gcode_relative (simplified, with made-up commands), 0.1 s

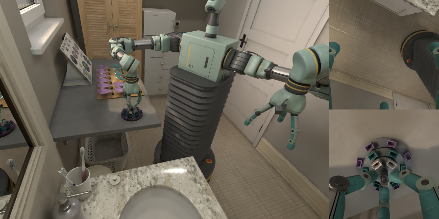R 446 -180 71, 0 0 -100, 0 100 0, 23, tips 0 -21 146, 16 9 146, -16 9 146. L 374 477 275, 0 0 -100, 40 -91 0, 142, tips 0 82 147, 71 -41 147, -71 -41 147. Base. Camera 985 470 645, -65 -50 -58, -65 75 9

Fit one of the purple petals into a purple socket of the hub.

T1 G91 G1 X0.0 Y-10.5 Z13.8 A-0.3 B-0.3 C7.3 S22.6
T1 M100 (thumb) 0.0 -2.2 1.8
T1 M100 (index) 4.5 2.6 2.3
T1 M100 (middle) -4.3 2.5 2.4
